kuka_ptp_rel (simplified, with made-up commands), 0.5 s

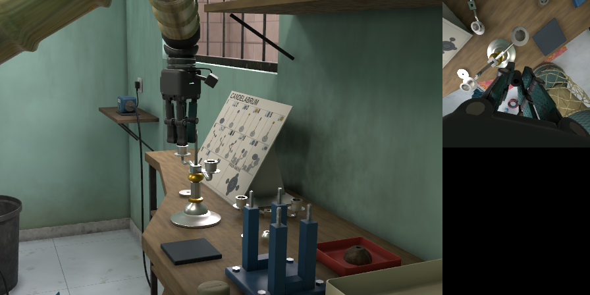R joints 125 24 64 101 -60 -75 -55, 703 16 1041, 0 0 -100, -85 -52 0, 18. Torso joints 562. Camera 282 -1122 1259, 41 89 -20, 91 -41 1

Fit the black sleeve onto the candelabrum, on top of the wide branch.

PTP_REL {A1 -1.44, A2 -4.96, A3 3.47, A4 -10.83, A5 1.53, A6 -5.52, A7 -14.54}
GRIP(13.5)
